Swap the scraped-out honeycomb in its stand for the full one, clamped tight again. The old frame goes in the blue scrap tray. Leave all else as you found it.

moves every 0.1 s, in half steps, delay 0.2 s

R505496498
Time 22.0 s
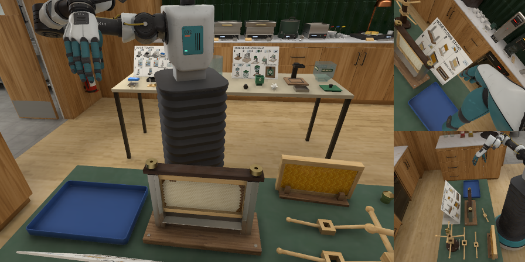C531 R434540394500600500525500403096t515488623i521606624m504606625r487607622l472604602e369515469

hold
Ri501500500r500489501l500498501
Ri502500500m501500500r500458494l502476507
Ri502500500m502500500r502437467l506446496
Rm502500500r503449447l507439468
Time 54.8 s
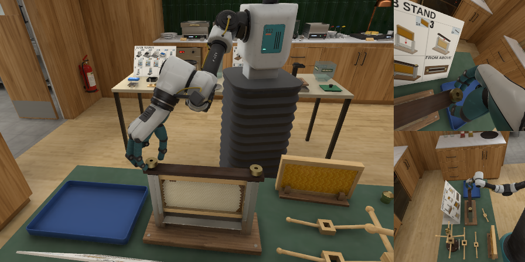C531 R469589362501600500416501445033t515523624i524571626m507571625r490540566l479539559e504579445

R505496503502566501500t503517495i499492497m500494497r500500497
R503496504502520501500t503520494i499490497m499492497r500500497l501500497
R502494505502466501500t502511497i499493498m500496499r500500497
R500494504500424500500t502512497i498491498m500494499r500500497l501501498
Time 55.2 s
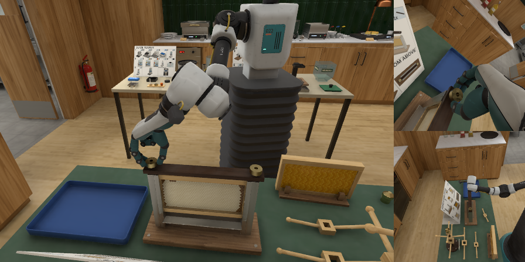C531 R469589362500600500400500509023t514529623i524567625m506566624r490540564l479539558e514568433

R500496504500400500500t501513496m500494498r500500497l501500498
R501496503500388500500t501516495i498489497r500500497l500500498
R503496504500384500500t501518494m500493497l500500498
R503496504500384500500t501520494i499487496m500492497r500501497l500500498
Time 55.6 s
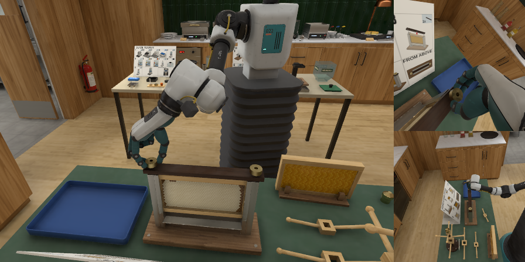C531 R469589362500600500406500467022t516529624i524567625m506565625r490540561l479540555e508576441

R504496502501382498500t501519494l500501498
R504496502501382498500
R505496503499386497500r500501498l500501499
R504496505499392497500
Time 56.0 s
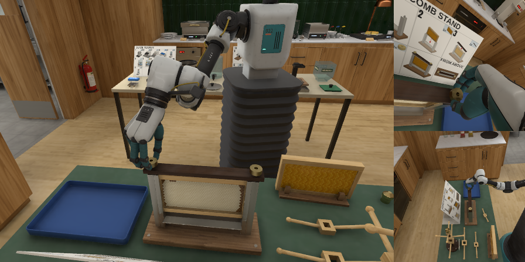C531 R469589362499600501461501408021t515530624i525567625m506566624r490541558l479540553e490579453

R504494505500400496500
R504494505500402496500r499502499l500501499
R504496505499408497500t503515495i498490497m500492497r499501500
R506494505499436497500t501506499i499496499m500497499r500500501
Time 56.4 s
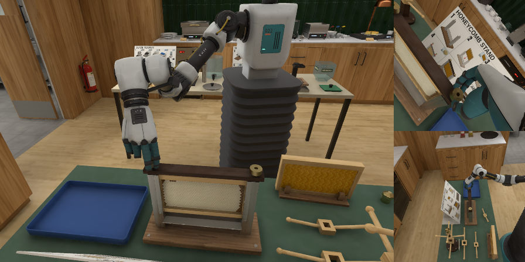C531 R469589362499600501536501407021t514530623i525566625m506566624r490542556l478541552e479569454

R506494505501474498500t500499500i500501500m500501500r501499500l500499501
R504496505500526500500t500498500i500504500m500503500
R503496506500568500500t501496500i500506500m500505500
R505496507500590500500t502493500i500507500m500507500r500498503l501499503
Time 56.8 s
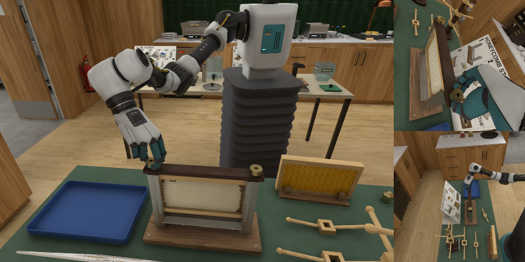C531 R469589362500600500573500432023t513528624i524566625m506566625r490542557l478542551e481561446

R505496503500596500500i500504500m500507500r499499506
R504498500500602500500r499500505
R503498499500608500500i499500500m500500501r500500503l500499505
R503498499500612500500r500500502
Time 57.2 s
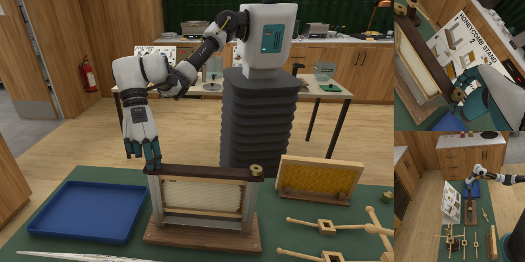C531 R469588363499600501525501403037t514522624i524574625m506574625r491540559l479540554e479571456

R504498500500616500500r500500502
R504496500501616503500t500504501i500496500m500495500r500500504l501500502
R504498502502616501500t501504500i500498500m500498499r500500503
R504496502502616501500t501510498i500496499m500495498r500500499l501501498
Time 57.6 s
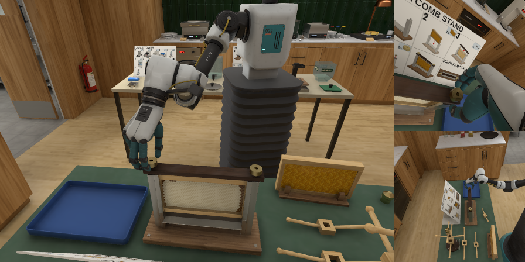C531 R469588362501600500457500410039t515520624i524574625m506574626r490540563l478539558e493580452

R504496502504612502500t500509500i500490500m500495500r500500501l500500501
R505496503504602502500t500500501i500499500m500500501r500500501l500500501
R505496503502570501500t501506499i499498500m500498500r499500500l500500499
R503496504502526501500t503515495i499495498m500495498r500500497
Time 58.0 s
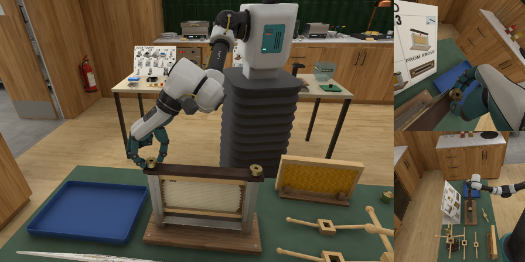C531 R469589362501600499402501480026t515527623i524568625m506569624r490540564l479539558e510574438

R503496504502472501500t502519494i499492498m500492497
R500496504500428500500t502520494i499489497m500491497r500500497l501500497
R500496504500400500500i499488497m500491497r500500497
R501496503500388500500
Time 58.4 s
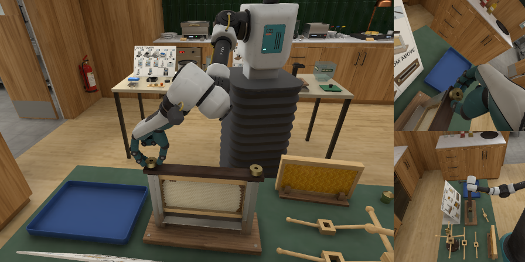C531 R470589362500600500400500503023t515530623i524568625m506567624r490540563l479539558e513569434

R502496501500382500500i498488497r500500497l500500498
R502496501500382500500l500500498
R504496502501382498500
R504496502499382497500r500501498l500501498
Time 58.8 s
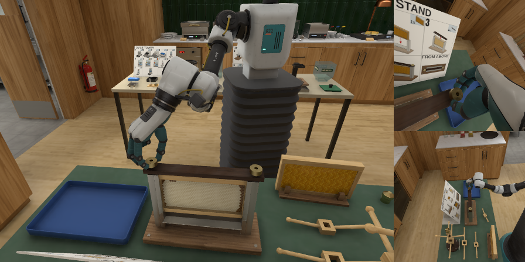C531 R469589362500600501426500433022t515530624i524567625m506566624r490540560l479539555e501580447

R505496503499386497500
R505496503499392497500
R505496503499396497500r499501499l500501499
R505496503499402497500
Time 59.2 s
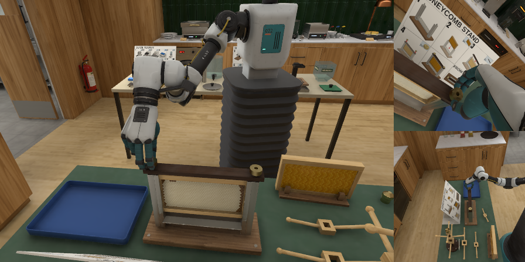C531 R469589362499600501499501400022t515530624i524568625m506566624r490541558l479540552e482575456

R507496504502408496500
R507494504502434496500r500501499l500501499
R509494505499470497500
hold
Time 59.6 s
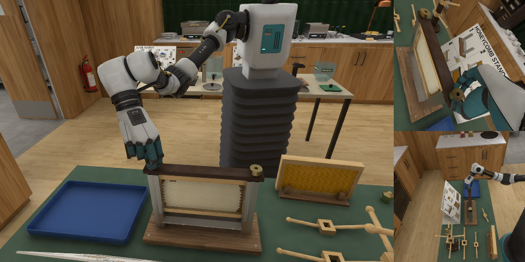C531 R468589362499600500564501423022t514530624i523568625m506566624r490542557l478541551e480564449

hold
R504494505500500500500
hold
hold
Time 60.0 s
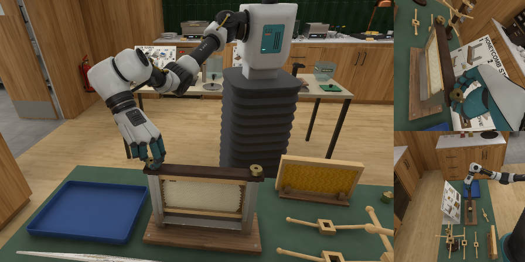C531 R468588362499600500573500432022t513529624i523567625m506566624r490542556l478542551e481561446

hold
R503496504500500500500
hold
hold
hold
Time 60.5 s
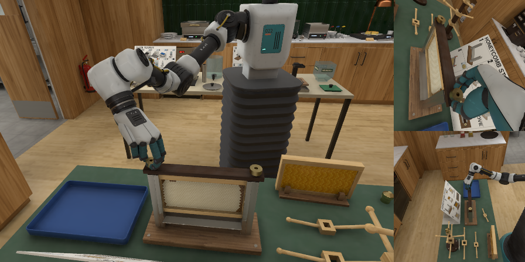C531 R468589362499600499573500432022t513530624i524567625m506566624r490542556l478542551e481561446

Rt505520494r500501500
R503496504
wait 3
R504496505500498500500t503513496i499492498m500494498
R506496505501504498500t501503500i500498500m500499500
R506496505501536498500t500498500i500502500m500502500
R505496507500570500500t500497500i500504500m500504500
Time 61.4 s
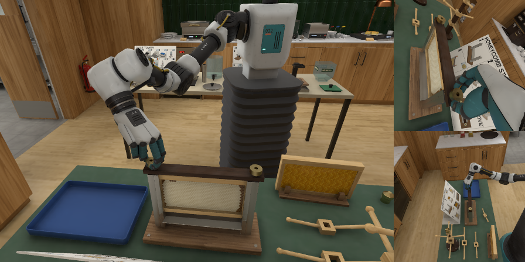C531 R468589362499600500574500432022t514529624i524567625m506566624r490543556l478542551e481561446

R505496507500590500500t501493500i500507500m500507500r500499501l500500501
R504496505500596500500t501492500i500507500m500507500r500497503l500498503
R504498500500602500500t501495500i500503500m500505500r500498506l501498505
R505498498500608500500m500501500r500499506l501499503
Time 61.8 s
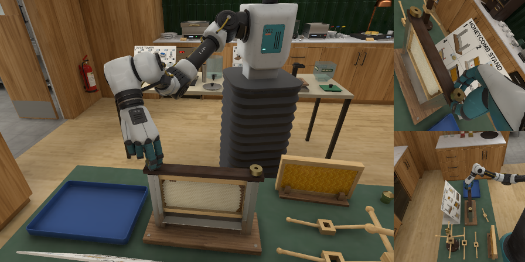C531 R469588362500600501540501408031t514525624i524571625m506571625r490543556l478542551e478569455

R504498500499614502500l501498503
R504496500499616502500l501498503
R504496500502616501500t500504500i500495500m500496500r500500503l500499504
R504496502502618501500r500500503
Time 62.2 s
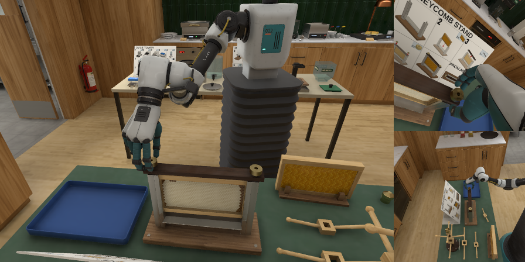C531 R469589362500600500465500406039t515520624i524574625m506575625r490541563l478540555e489579454

R504496502504616502500t500511500i500488500m500489500
R504496502504612502500t500501500i500499500m500500501
R504496502502602501500t501506498i499497499m500498499r500500499l501500499
R505496503501566503500t502513496i498495498m500497498r500500497l501500497
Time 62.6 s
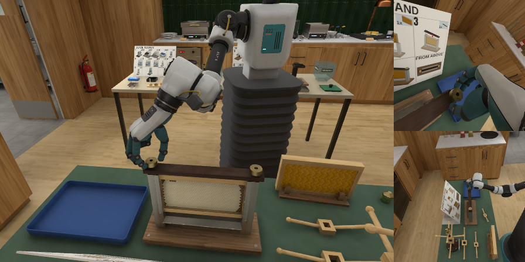C531 R469589362501600499407501463029t515525624i524568626m506569625r490540566l478539559e508577442

R503494504501522503500t502520494i498490497m500492497
R502494505502466501500t502514496i499492498m500495498r500500497l501500497
R500494504501424498500t502512497i499491498m500495499r500500497l501501497
R500494504500398500500
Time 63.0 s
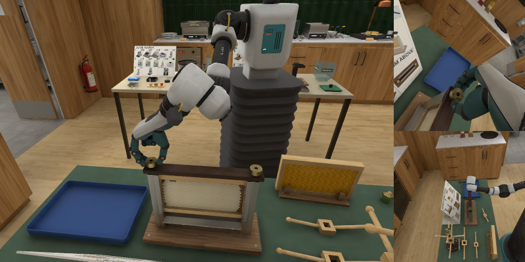C531 R469589362500600500401500510023t514529623i523568625m506567624r490540563l479539557e514567433

R501496503500386500500t501515496i499489497m500494498r500500497l500500498
R503496504500382500500t501518495i499488497m500493498l500500498
R504496502498382499500t501519494m499493497r500501497
R504496502499382497500l500501498
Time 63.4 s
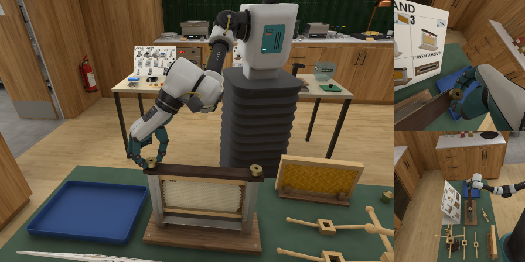C531 R469589362500600501414500448022t516529623i523568625m506566624r490540560l479540554e505578444

R504496502501382498500r500501498
R505496503499386497500t501518494i498487496r499501498l500501499
R505496503499392497500
R505494503499400497500
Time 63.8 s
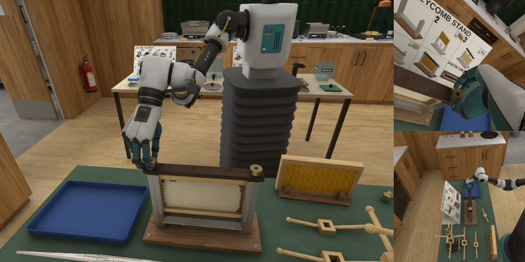C531 R469589362499600501481501402022t515530623i524568625m505566624r490541557l479540552e485577455

R503494504499402497500
R504494505499408497500t502514496i499490498m501494498r500501499l500501500
R507494504499438497500t501505498i500496499m500498499r500501500
R507494504501476498500t500499500i500501500m500501500r500499500l500499500
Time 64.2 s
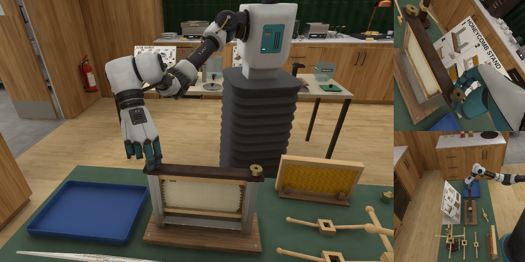C531 R469589362499600500552501415022t514530623i523567625m505566624r490542556l478541551e479567452

R503496506500526500500t500498500i500504500m499503500r500499500l500499500
R503496506500568500500t501497500i500506500m500505500
R503496506500590500500t502493500i500506500m500507500r500499502l501499502
R504496502500596500500i500503500m501506501r500499506l501499505
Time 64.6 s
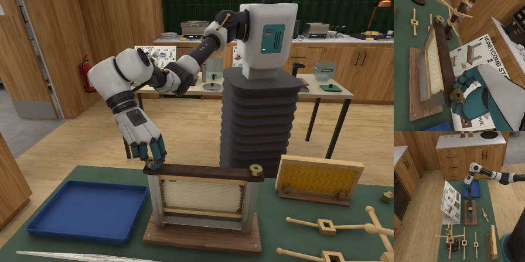C531 R469588362499600500568501427026t513527624i524568625m505568624r490541556l478541551e480563448

R504498500500602500500t501496501m501503501r500499505l501499504
R504498500500608500500t500498501m501500501
R504498500500614500500r500500502l500500502
R504496500499616502500r500500502
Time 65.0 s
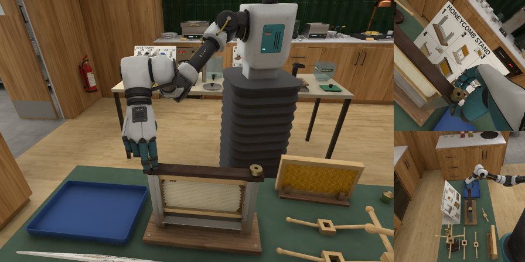C531 R469588362500600501507501400039t515521624i524574625m506575625r490540561l479539555e481574457

R504496500501618503500t500505500i500496500m500495500r500500504l500500504
R504498502502618501500t501507499i500497500m500497499
R504498502502614501500t500506500i500495500m500495500
R504496502504610502500t500504500i500495500m500495500
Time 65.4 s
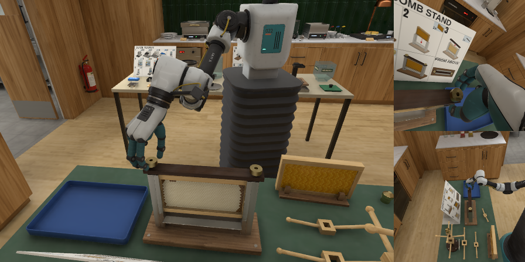C531 R469588362501600500431500428037t515521625i524573625m506573625r490540564l478539557e499580449

R504496502504604502500t500503500i500495500
R504494502502568501500t500501500i500495500m500495500
Rt500499500i500500499m500495500
R504496505502472501500t500504499i500497499m500498499
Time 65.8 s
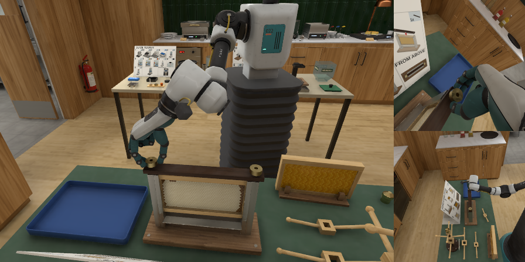C531 R469588362500600500400500499026t515526625i524567626m506567625r490540566l478539560e513570435

R504496505500426500500t501513497i499494499m500495498r500500498l501500498
R503498504500400500500t502517495i499491498m500493496r500500497
R503496504500390500500t501515496l501500497
R503496504500384500500t501516495i498489497m499492497r500500497
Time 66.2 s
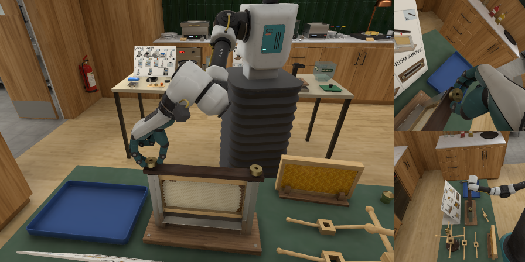C531 R469588362500600500401500486023t515528624i524567625m506565625r490540565l478539559e511573437

R504496502500384500500t501518495i498488497m499491497r500500497l501500498
R504496502501382498500t501520493i498487496m499490496l501500498
R503496504499382497500m500490496r500500497l500500498
R504496505499386497500l500500498
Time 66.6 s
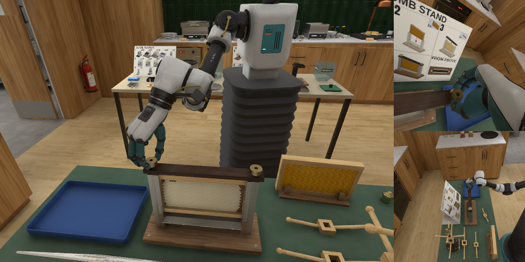C531 R469588362499600501441500419022t516529624i524567625m506565625r490540562l479539556e496580450

R504496505499394497500t502519494r500501497l500500498
R505494503502400496500
R503494504502404496500r500501498l500501498
R504496505501408498500
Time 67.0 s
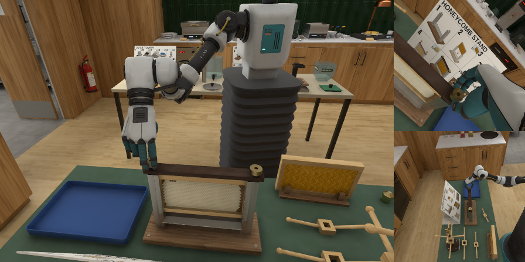C531 R469589362499600500518501402021t514530624i524566625m506566625r490540559l479539553e480572456

R504494505499436497500
R506494505499472497500r500501499l500501499
hold
hold
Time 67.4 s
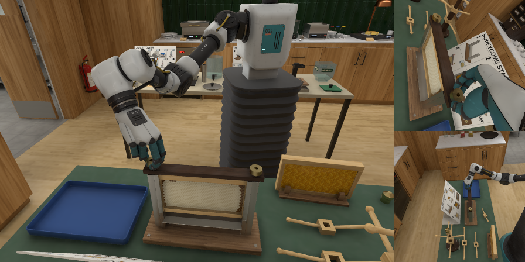C531 R469588362499600500571501430021t514529624i524565625m506565625r490541557l478540552e481562447

R504494505500500500500t505520493r499502499l500501500
hold
hold
hold
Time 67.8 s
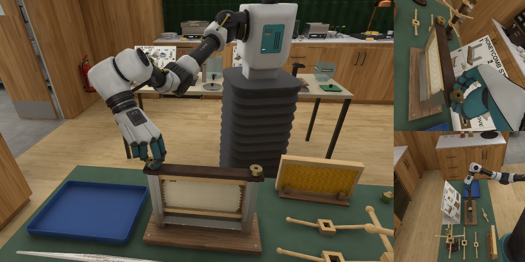C531 R469588362499600499574500432021t513529624i524565625m506565625r490542556l478541551e481561446

Rt504520494m500491497
R504494505501500498500t502510498i499495499m500496499
R504496505503504499500t500499500i500501500m500501500
R503496506503536499500t500498500i500502500m500502500
R503496506503572499500t500496500i500504500m500504500
R503496506501592498500t501493500i500508500m500508500r500498502l500499502
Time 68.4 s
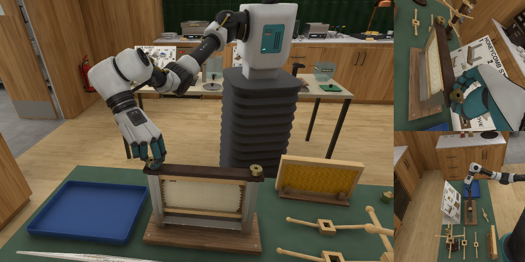C531 R469588362499600500572500430024t513527624i524566625m506566625r490543556l478542551e481561446

R503496504500600500500t501494500i500507500m500507499r500499504l500499503
R502498501500604500500t501496500i500504500m501506500r500498507l501498505
R504498500500610500500t501499500m501501500l501499503
R504498500499612502500r500500504l501498504
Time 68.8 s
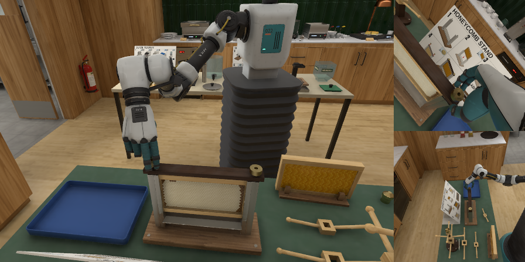C531 R469588363500600501514501401038t514521624i524574625m506574625r490542559l478541553e479571456

R504498500499616502500r500500502
R504496500502618501500t501504500i499495500m500495500r500499503l501499503
R504496502502616501500
R504496502504616502500t500511500i500488500m500488500
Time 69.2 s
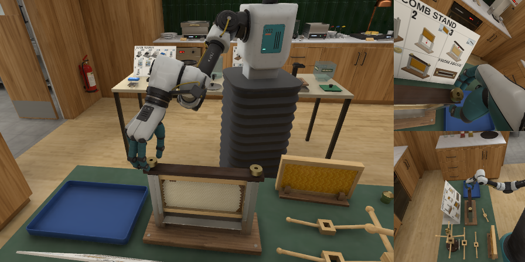C531 R469588362501600499438500422039t515520624i524574625m507574625r490541564l479539558e494580452

R504498502504610502500t500503500i500499500m500499500
R504496502504602502500t501509498i499497499m500497499r500501498l500501499
R505496503502566501500t502515495i498494497m499495496r500500497l500500497
R503494504502522501500t503518494i499491497m499492496r500500497
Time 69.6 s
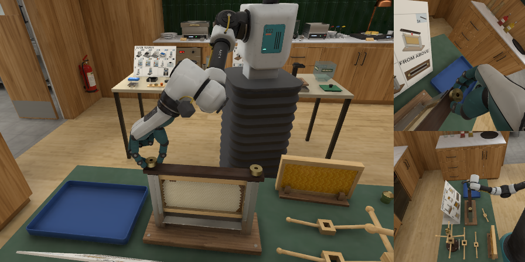C531 R469588362500600499400500491026t514527624i524568626m507567625r490540566l479539559e511573438

R503494504500466500500t503513496i499492498m500494498r500500497l501500497
R501494503500424500500t503511497r500500497
R501494503500400500500t501511497l501501498
R501494503500388500500i499491498r500501497l500501498
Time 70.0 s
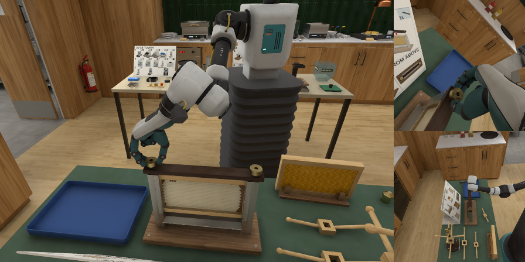C531 R469589362500600500400500493022t515529623i523568625m506566624r490540562l479539556e513570435

R504494502500384500500l500500498
R504494502498382499500t500512497r500501497l500500498
R504494502499384497500t501515496i499490498m500494498l500501498
R505494503499384497500t502517495i499489498m499492498r500501498
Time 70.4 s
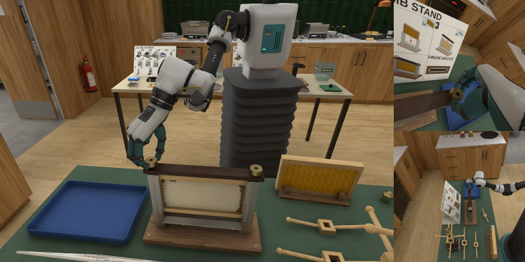C531 R469588362499600501435500424023t515529623i523567625m506566624r490541559l479540553e500580448

R505496503499390497500t502518494i499489497m499492497
R505496503499394497500m500491497r500501499l500501499
R505496503499398497500t504518495r500501499
R503496504501402498500
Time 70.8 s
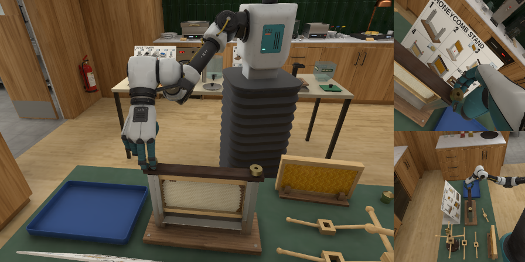C531 R469588362499600501511501401022t513530623i524567625m505566624r490542557l478541551e482575456

R504496505501410498500
R506496505501440498500
R506496505501476498500t506519494
hold
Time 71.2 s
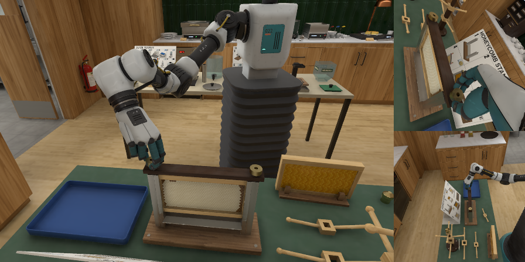C531 R469588362499600500570501428022t512529624i524566625m506566624r490543556l478542551e480564448

R505496507501500498500
hold
hold
Rt507518494m499492497
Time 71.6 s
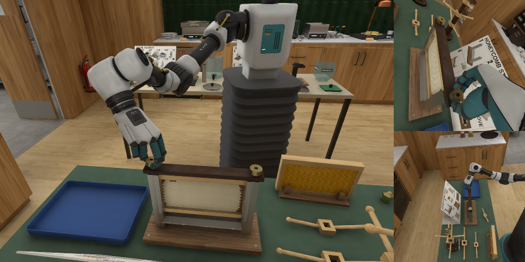C531 R469588362500600499574500432022t513529624i524566625m506566624r490543556l478542551e481561446

R506496505t507516495i499492498m499493498
Rt506515496m500494498
R506494505t505514496i499493498m500495498
R505492507t505513496m500496498
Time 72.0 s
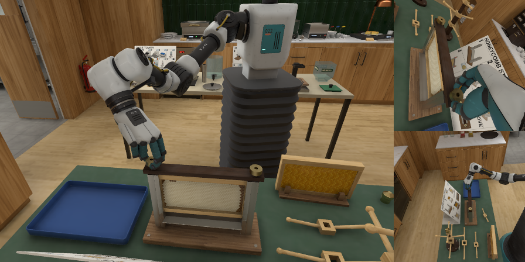C531 R469588361500600499574500432022t514529624i524566625m505565624r490543556l478542551e481561446

R505490507
R503490506t503513496m500497499
Rt501510498i499494499m501498500
Rt500506498m501499500
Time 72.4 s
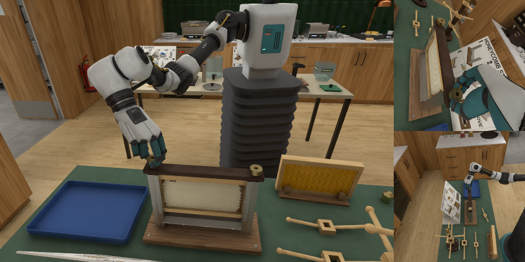C531 R469587362500600500574500432022t517529624i524567625m505565624r490543556l478542551e481561446

Rt500506499
hold
R504494505i499494498
R512482515500504500500
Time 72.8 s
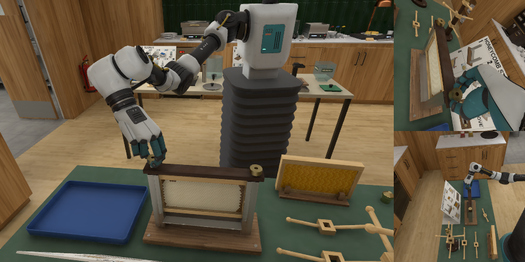C531 R469587362500600500573500432023t516528624i524567626m506565624r490543556l478542551e481561446

R523472530500508500500
R536478548500514500500
R546490563500518500500t500508498i499495499
R550506569500522500500t500510497m500498499
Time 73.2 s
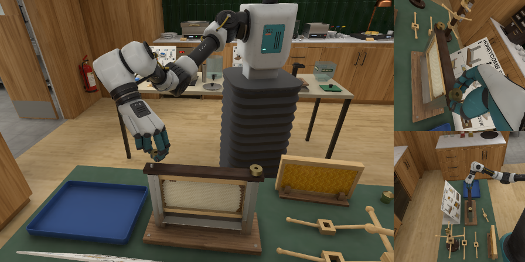C531 R472584365500600500571500429023t516528624i524567625m506565624r490543556l478542551e478563449

R543530568500530500500t500512497i499493499m500497499
R532556564501536498500i499493498
R511580553501538498500t501512497i499491498m500495499
R495594540501538498500
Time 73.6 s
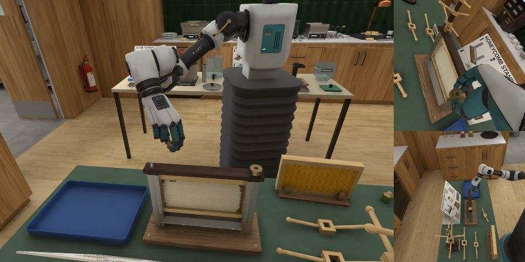C531 R481588379499600500556501417022t515529624i524567626m506566624r490543556l478542551e467568469

R485602533498540499500
R481606531500540500500
R481608531500540500500
R484606530500540500500
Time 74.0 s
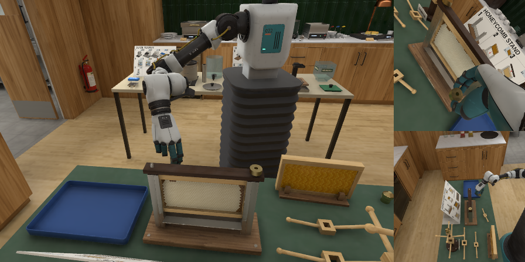C531 R479609388500600500530500405022t515529624i524567626m506565625r490543556l478542551e460568488

R483608532499540502500
R484600530499538502500
R487584525499530502500
R491570518502522501500
